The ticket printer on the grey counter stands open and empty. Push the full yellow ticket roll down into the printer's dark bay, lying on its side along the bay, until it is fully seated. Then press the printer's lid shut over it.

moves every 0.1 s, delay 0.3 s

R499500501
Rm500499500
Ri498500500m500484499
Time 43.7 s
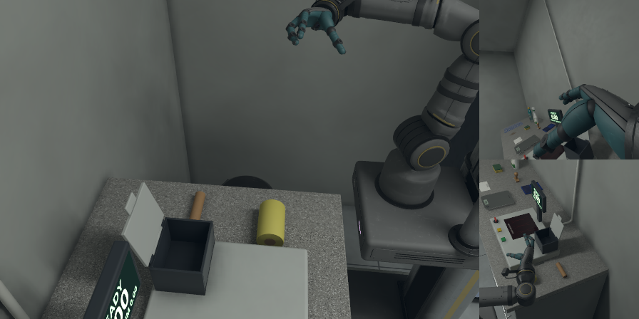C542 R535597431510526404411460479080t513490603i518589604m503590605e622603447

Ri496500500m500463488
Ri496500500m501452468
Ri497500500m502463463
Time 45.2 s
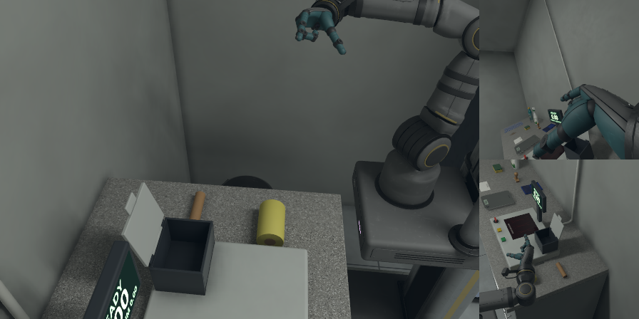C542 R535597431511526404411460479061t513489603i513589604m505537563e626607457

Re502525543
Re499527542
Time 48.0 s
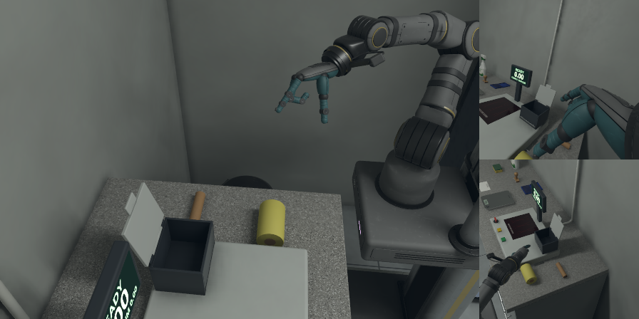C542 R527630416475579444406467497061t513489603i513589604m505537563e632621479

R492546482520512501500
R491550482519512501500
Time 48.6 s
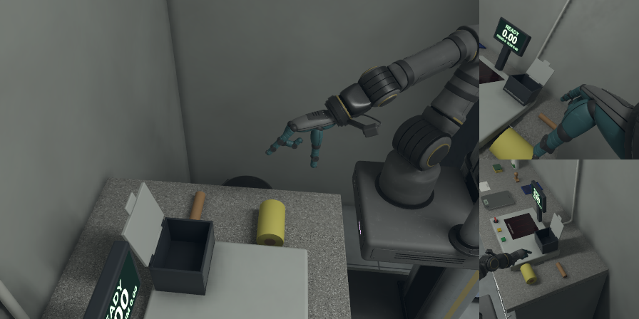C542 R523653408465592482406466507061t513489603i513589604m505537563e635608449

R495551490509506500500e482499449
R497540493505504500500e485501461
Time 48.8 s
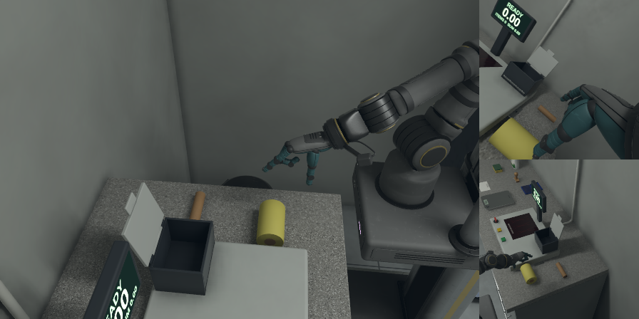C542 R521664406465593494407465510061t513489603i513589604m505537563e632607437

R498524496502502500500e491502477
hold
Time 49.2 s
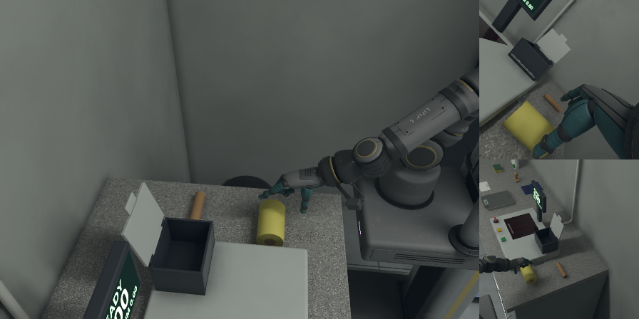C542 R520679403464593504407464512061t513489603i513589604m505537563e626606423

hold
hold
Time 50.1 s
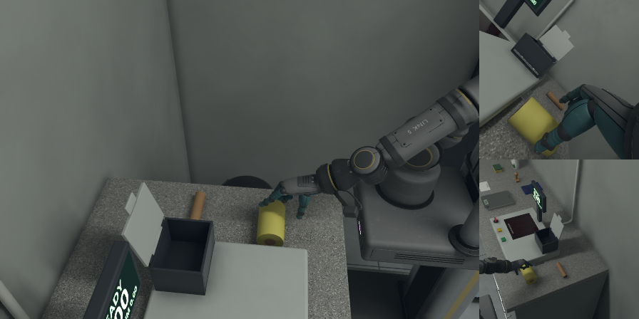C542 R519682403464593505407464512053t513494605i513582606m505537562e624607420

R495513501t500505501i499500500m500499500
R494515501t500497499i500508498m500500501
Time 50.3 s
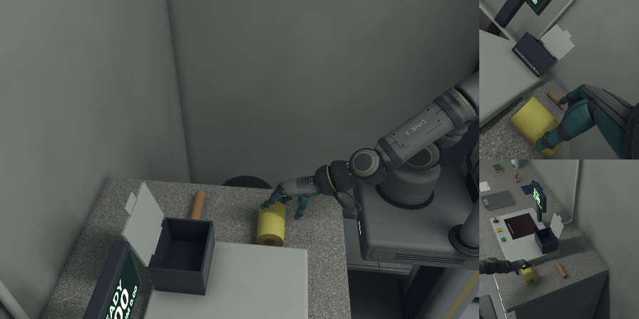C542 R519683403464593505407464512047t513497605i513578607m505537562e622605422

R493515501t500501499i500503498
R493516501t500501499i500502498
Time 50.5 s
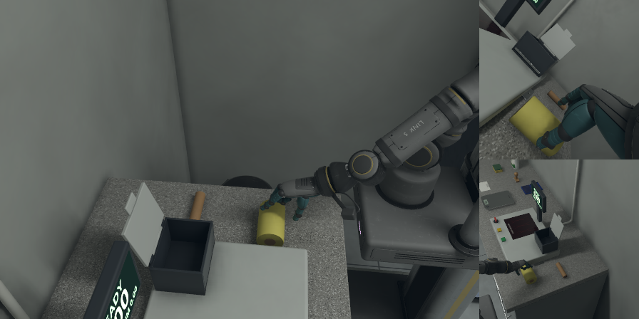C542 R518685403464593505407464512045t513499605i513577607m505537562e620605420

R494517501t500503500i500500499
R495516501i500502499
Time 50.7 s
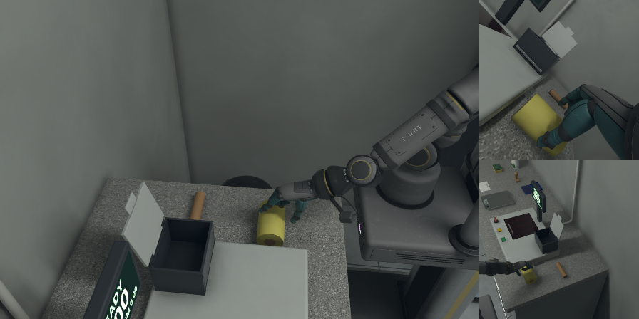C542 R517687403464593505407464512046t513499605i513580607m505536562e617605419

Ri500503498
R498505501t500499500i500505499
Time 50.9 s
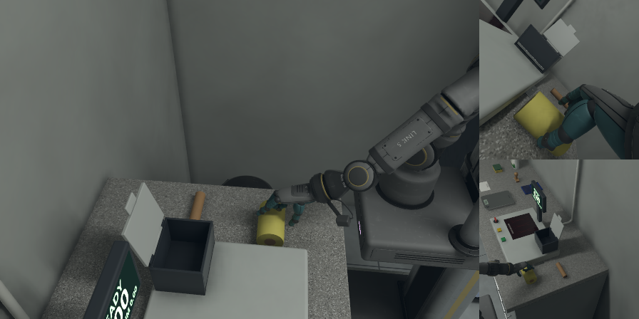C542 R516690403464593505407464512044t513500605i513578607m505537563e613605419

Rt500508500i500498500m500499500
Rt500518499i500488501m500500498
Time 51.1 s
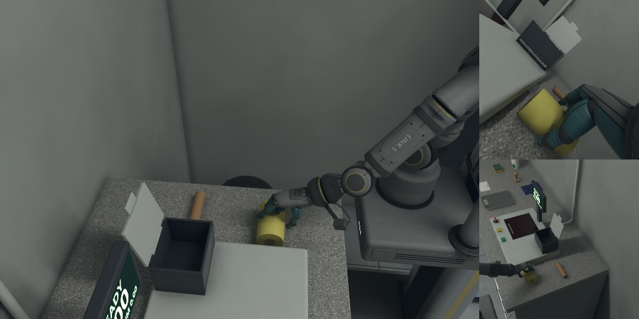C542 R515693403464593505408464512043t513501605i513577607m505537562e610604419

Rt501530497i501473500m500500498
Rt502533495i502471498m500500498
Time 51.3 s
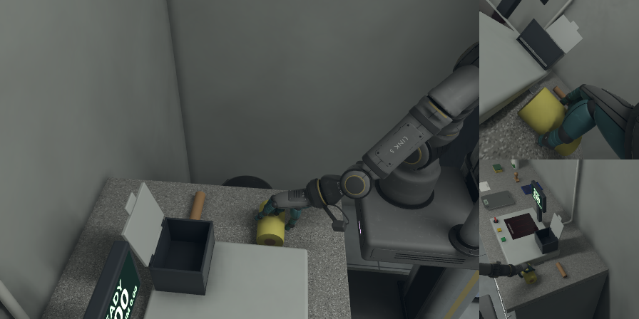C542 R515693403464593505408464512044t513501605i513579607m505537561e610604419

Rt502533493i502470496m500500498
R499501501m500500498
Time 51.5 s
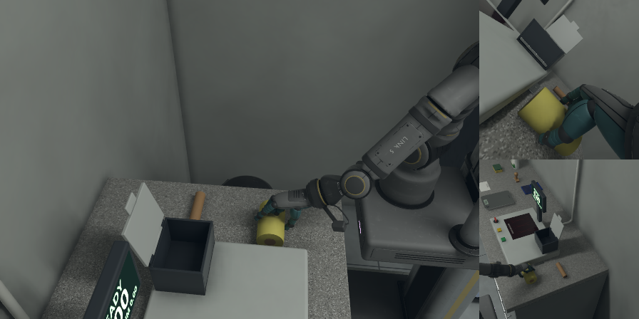C542 R515693403464593505408464512038t513506605i513575607m505537559e609604419

Rm500500498
Ri503469496m500500498
hold
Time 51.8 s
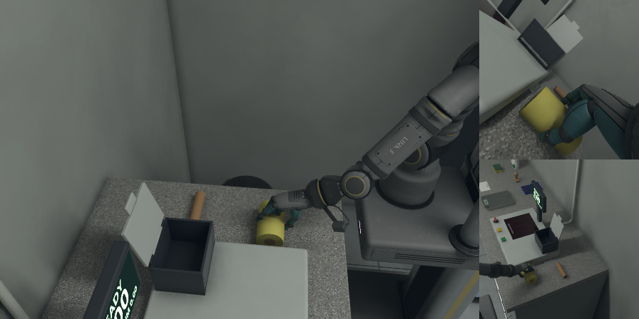C542 R516693403464593505407464512036t513507605i512575607m505538557e609604419

Rt502531494m500500498
hold
R499499501
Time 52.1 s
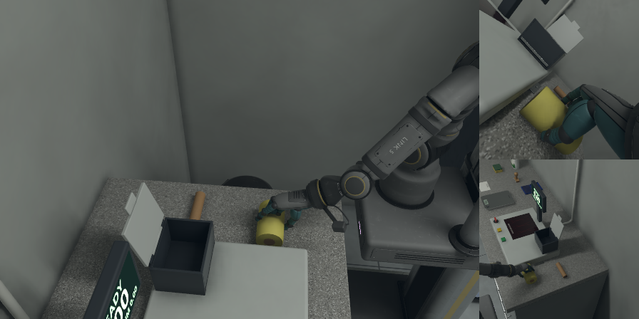C542 R515693403464593504407464512036t513508605i512575607m505538556e609604419

R499498501
R499496501
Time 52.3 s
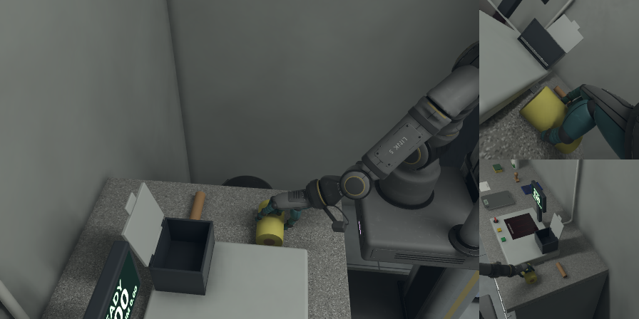C542 R515693403464593504407464512036t513508605i513575607m505538554e609604419

R500495501
R499488501
R499479501500500499500
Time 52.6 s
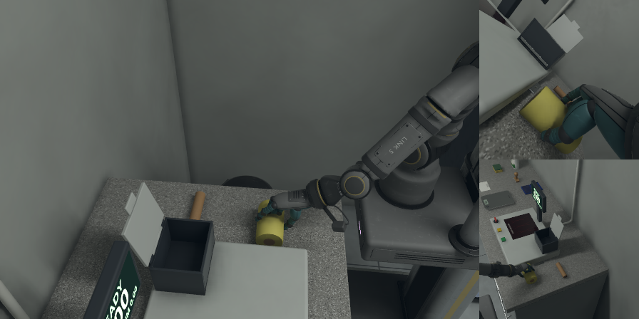C542 R515693403464593504407464512036t512508605i513575607m505538554e610604419

R499465501
R499451500
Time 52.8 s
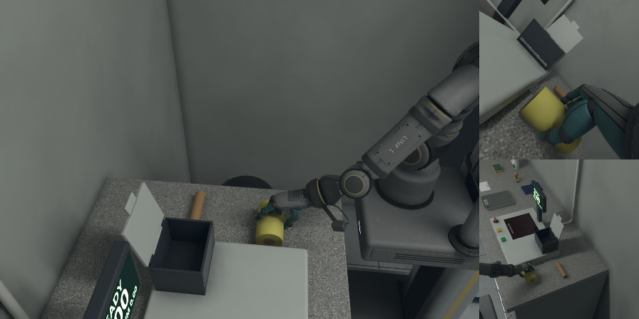C542 R515692403464593505407464512036t512508605i513575607m505538554e611604419

R496441498500500499500
R492437495499500497500
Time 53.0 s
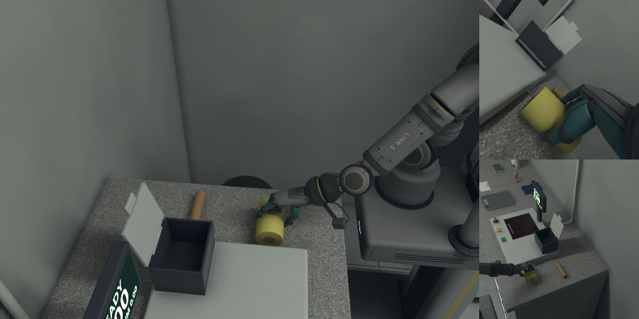C542 R515689403465594505407465512036t512508605i513575607m505538554e615604420

R482442490499500495500
R471449483499500493500
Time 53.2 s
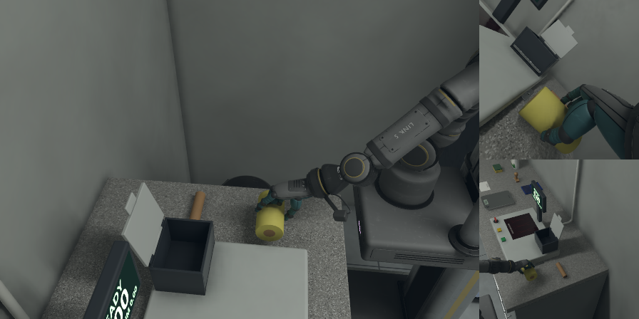C542 R515680403465594505407465512036t512508605i513575607m505538554e620604424

R459463476500500492500t504531494m500500499
R450475470500499491500
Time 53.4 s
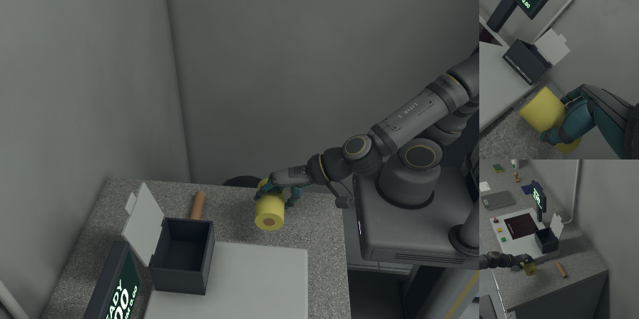C542 R514669402467594504407466513036t512508605i513575607m505538554e619603430

R445487466499499491500
R442493465498499491500
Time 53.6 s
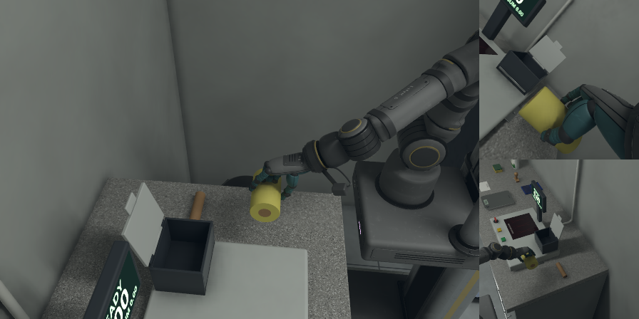C542 R509661399471596503405471513036t512508605i513575607m505538554e611601433

R442497464498500491500
R442498465498500491500
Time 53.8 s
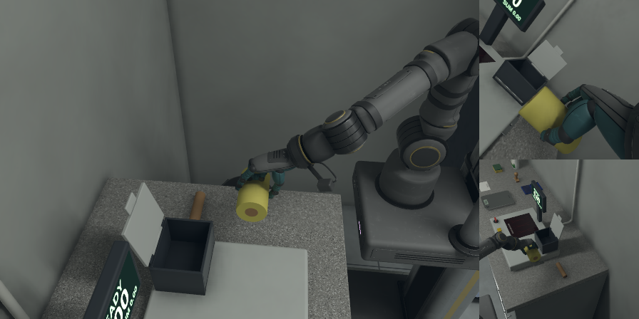C542 R500657393477597504404476512036t514508605i513575607m505538553e597601435

R446499466498500492500
R451500470499500493500
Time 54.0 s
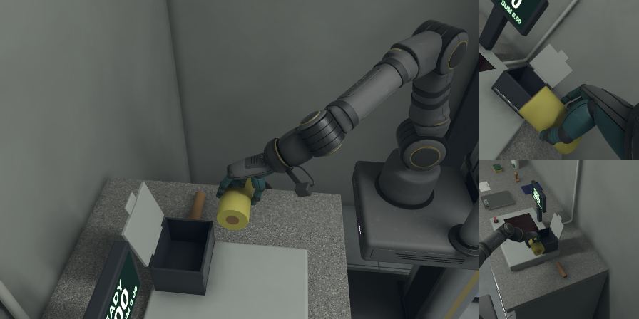C542 R491656387482598503402482512036t514508605i513575607m505538553e581605436

R463505478499500495500
R476511486
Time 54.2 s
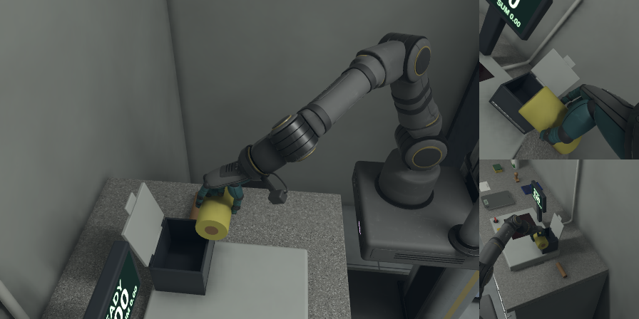C542 R481656381489599502401488513036t514508605i513575607m505538553e568613432

R487510493
R495505498
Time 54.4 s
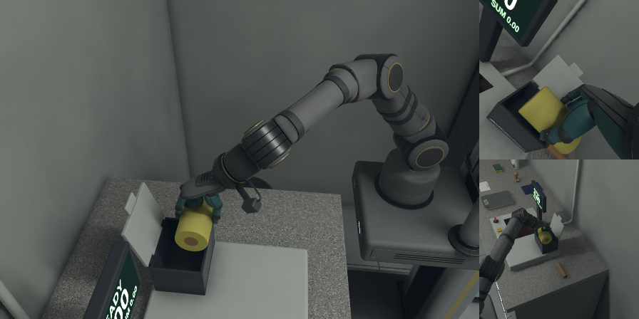C542 R473657376493600501401493513036t514508605i513575607m505538553e559621426

hold
hold
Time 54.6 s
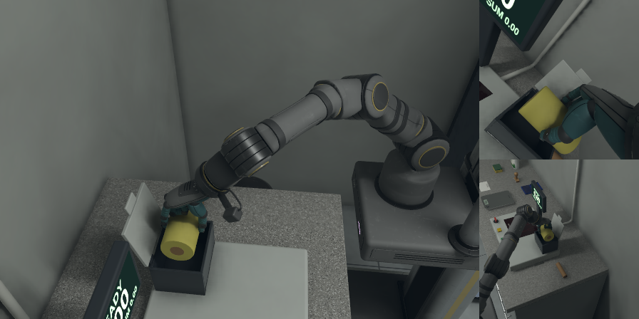C542 R469659374495600501401495513036t514508605i513575607m505538553e557625423

Rt501531494
hold
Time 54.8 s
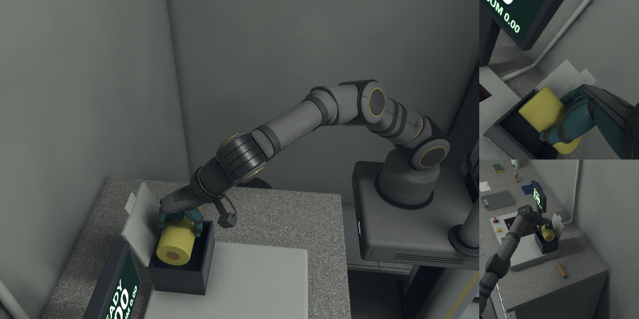C542 R468660373495600501401495513036t514508605i513575607m505538553e556625423

hold
hold
R500498502
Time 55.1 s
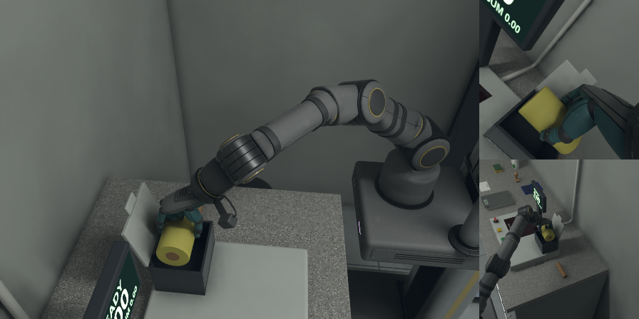C542 R468660373494600501401494513036t514508605i513575607m505538553e556625423

hold
hold
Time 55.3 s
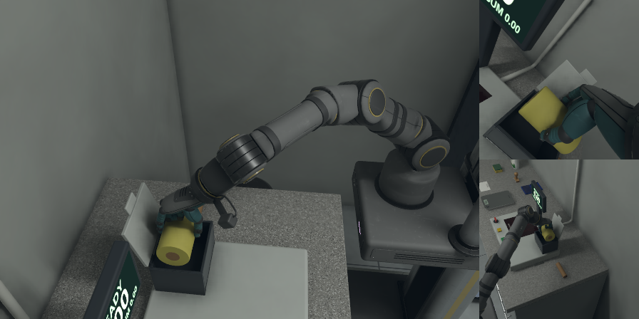C542 R468660373494600501401494513036t514508605i513575607m505538553e556625423

hold
R501507501501500498500
R501515502502501498500
R501523501502501498500
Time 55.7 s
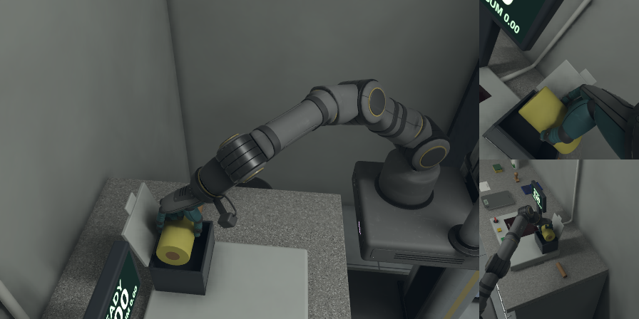C542 R468660374494600501401494513036t514508605i513575607m505538553e556625423

R501526501
R501527501500500499500
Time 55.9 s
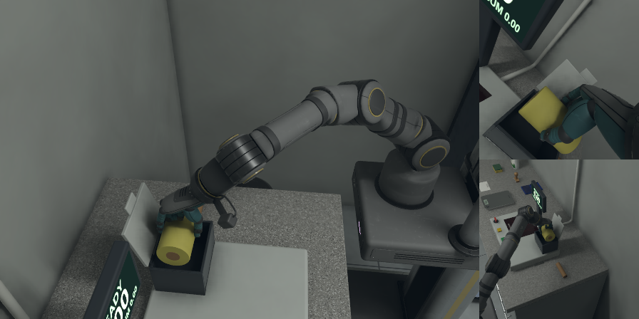C542 R468662374496600502401496513036t514508605i513575607m505538553e556626423

R501527502
R500524502
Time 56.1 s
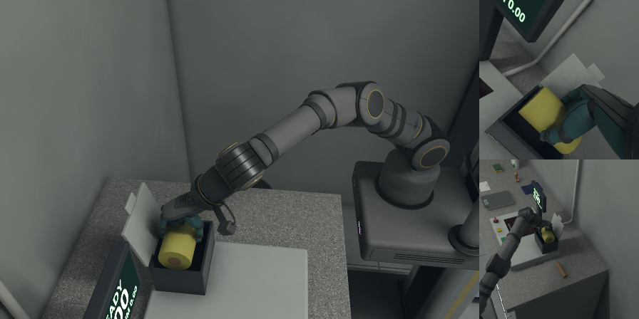C542 R468667374496600503401496513036t514508605i513575607m505538553e556626423

R500521502
R500516502
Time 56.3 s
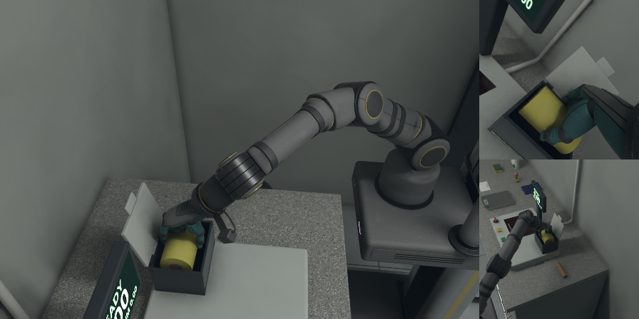C542 R468672374497600503401497513036t514508605i513575607m505538553e555626424

R500512501
hold
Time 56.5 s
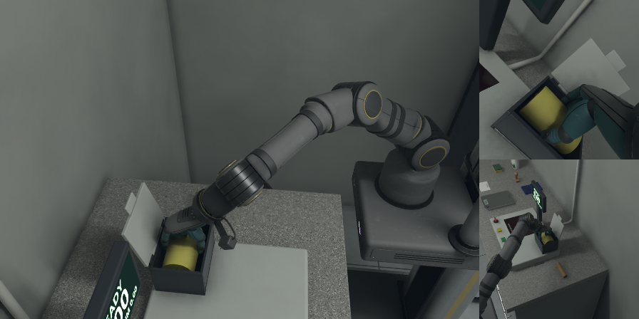C542 R468676374497600503401497513036t514508605i513575607m505538553e555626424

R500502501
hold
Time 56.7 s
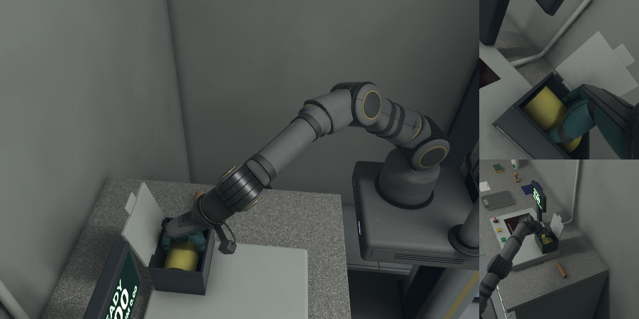C542 R468678374497600503401497513036t514508605i513575607m505538553e555627424

hold
Rt501516498i501484500
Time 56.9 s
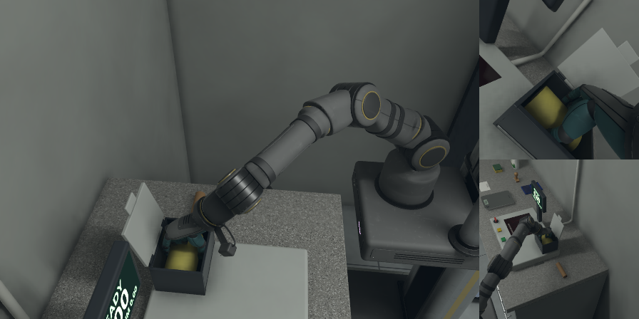C542 R468679374497600502401497513036t513508605i513575607m505538553e555627424

R500499501t500501500i500499500
Rt500499500i500501500
R500496501
R501487501t500499500
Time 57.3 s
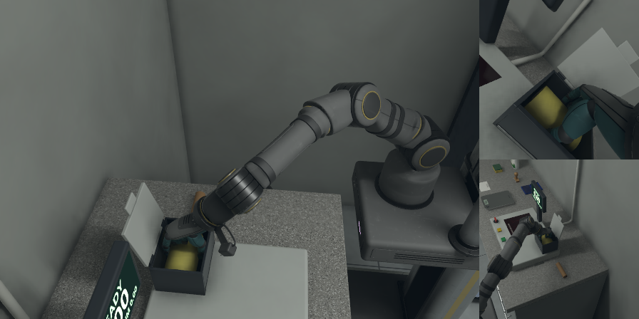C542 R468679374497600502401497513037t514508605i513576607m505538553e555627424

R501476501t499500500i499504499m500499509
R501464501500499501500
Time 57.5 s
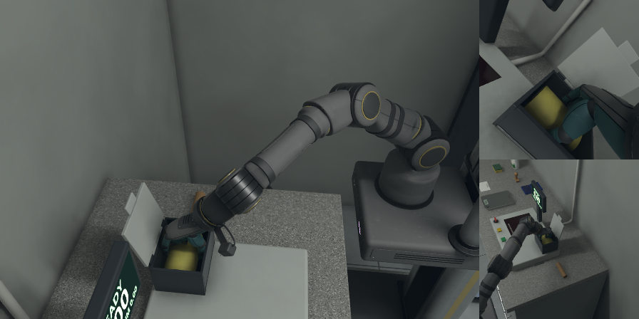C542 R468679374497600502401497513039t513506605i513578607m505538553e555627424

R500457502500498502500t500498500m500499507
R496453503500494507500i500503499
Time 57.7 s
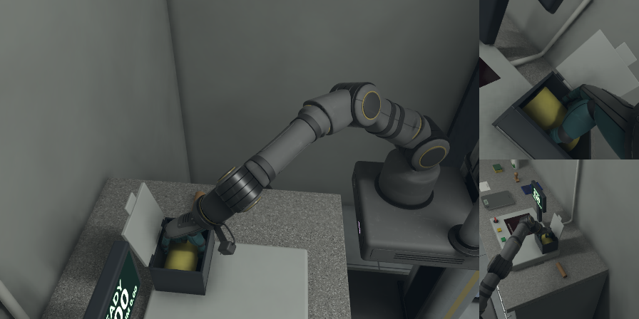C542 R468676374497600502401497513038t513507605i513578607m505537554e555626424

R493452505499490511500t500498500e509485513
R491452507498487515500m500500499e512481519
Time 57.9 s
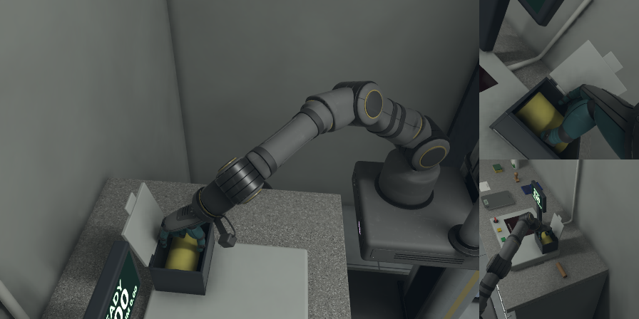C542 R468669374496600502401496512039t513507605i512580606m505536561e556625424

R490452508498486517500t499498500i500499500m500500501e513481521
R489453508498485518500i500495500
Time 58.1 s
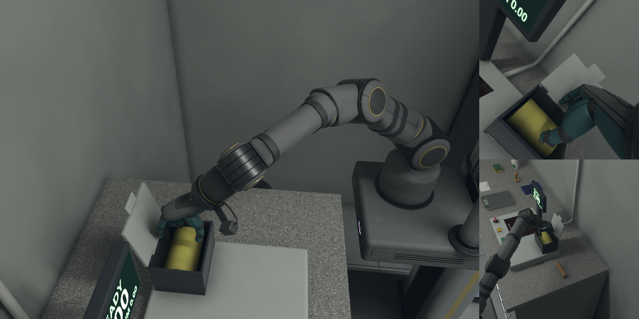C542 R467661374491600502401491508041t513505605i512581606m505536561e558623425

R487455507498485517500
R478465508498487515500i500496500
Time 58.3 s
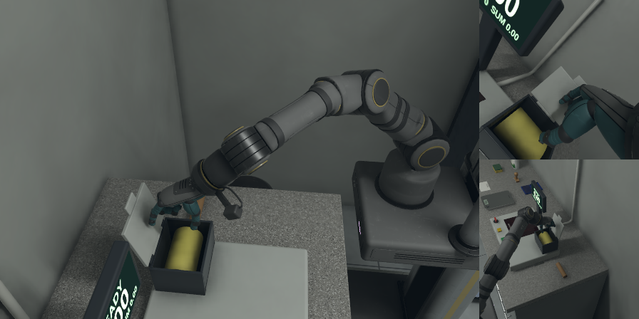C542 R465653375481598500402481499042t513505605i513582605m505536561e560620429

R469477508499490511500t500499500i500501500
R466496507499494507500i500501500m500500499
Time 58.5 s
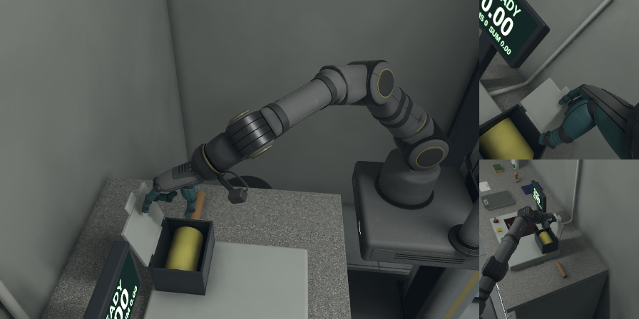C542 R463645376471596497405471491041t512504605i513578606m505536562e562617432

R471511505t500498500i501500500m500501500
R486521503i500498500m500500499
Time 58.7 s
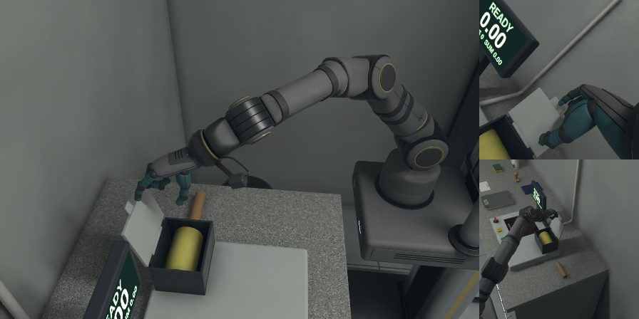C542 R458640377464593494408464485041t512503605i513577606m505536562e561618433

R498523501i500499500
R505517501
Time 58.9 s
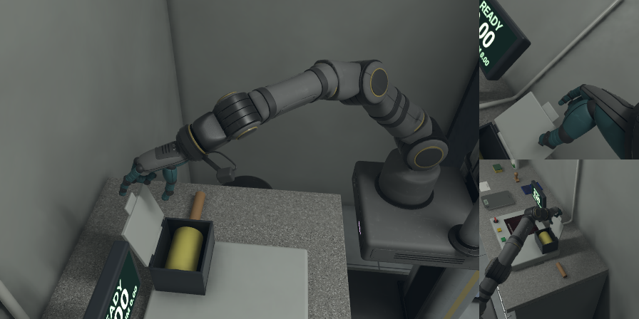C542 R452641378462592493409461483042t512503605i513578606m505537562e558621432

hold
hold
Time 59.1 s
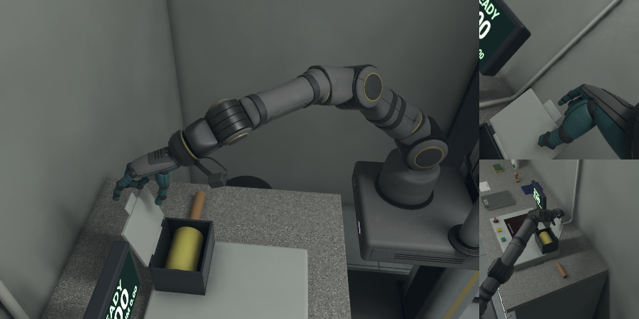C542 R451645378462592493410461483042t512502605i513576606m505537562e557622433

hold
hold
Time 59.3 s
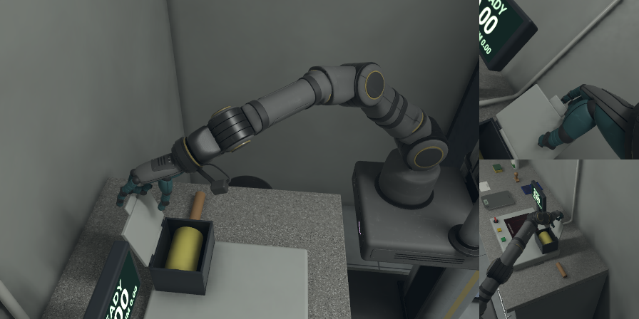C542 R452647379462592493410461483042t512502605i513577606m505536561e558621433

hold
hold
hold
hold
Rt501500500m500500499
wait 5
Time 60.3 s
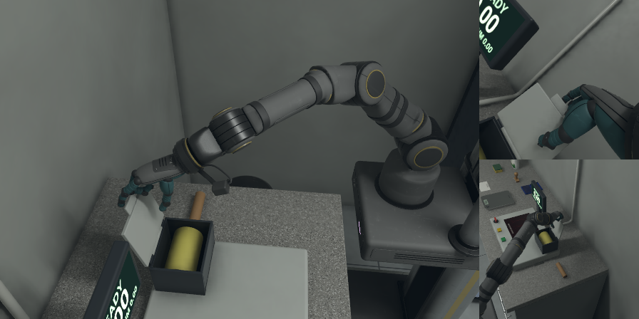C542 R452647379462592493410461483042t513502605i513577606m505536560e558620434

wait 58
R509497500t500503500i500497500
R519495498t501514500i501486500m500500499
R531493497t501526498i502474498m500500498
R539494496t502531495i503470495m500500497
R547499496t499491499i499512499m500500503
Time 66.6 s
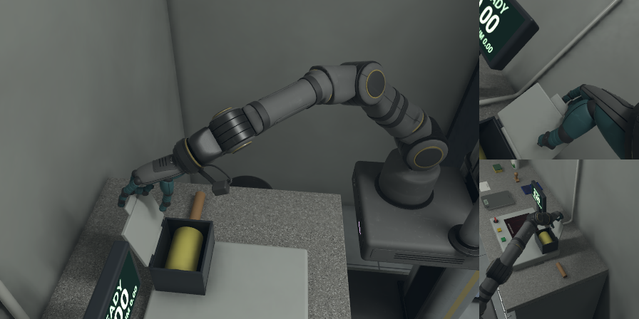C542 R453647378462592493410461483040t513503605i513575606m505536560e560619434

R537502497i498522501
R522503499i498523502
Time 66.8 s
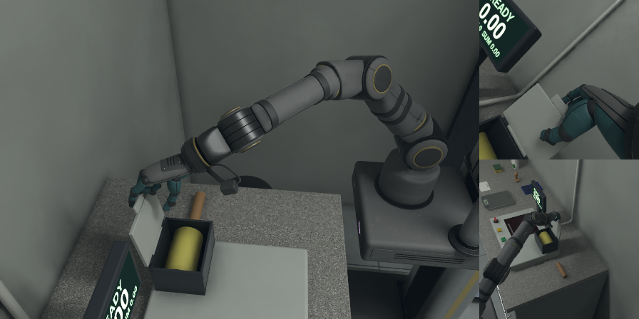C542 R459646377461592492410461483017t514518605i514559605m505536559e565614435

hold
Rt500496500
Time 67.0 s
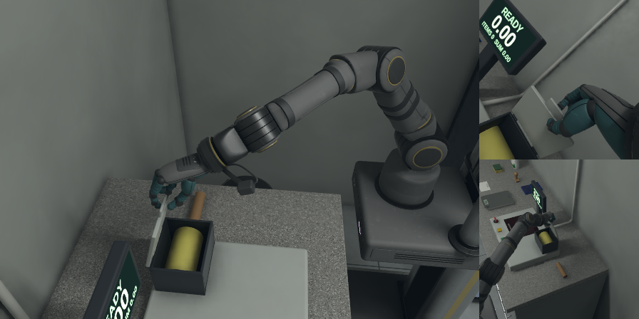C542 R467645376461592492410461483015t514521604i514560605m505536560e572610435

hold
R502500501
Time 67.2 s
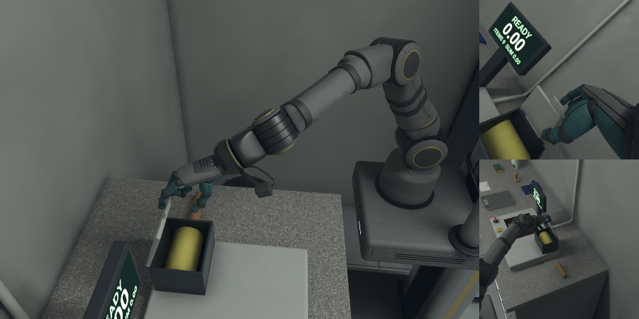C542 R470646376461592492410461483036t513506604i513574606m505536562e573609435

R510502500
R520506498500500499500
